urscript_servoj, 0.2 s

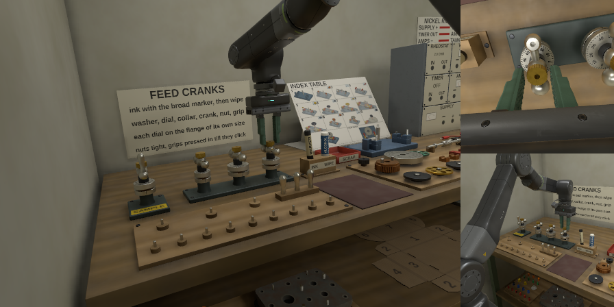R joints -10 54 51 0 76 -167, 716 54 980, 0 0 -100, 4 100 0, 31. Torso joints 466. Camera 19 415 1129, 92 -32 -22, -35 -93 -8
servoj([-0.1814, 0.9365, 0.8817, 0.0009, 1.3247, -2.9187])
rq_move(184)
set_torso([0.466])

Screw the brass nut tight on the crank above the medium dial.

servoj([-0.1814, 0.9372, 0.8805, -0.0001, 1.3278, -2.9167])
rq_move(224)
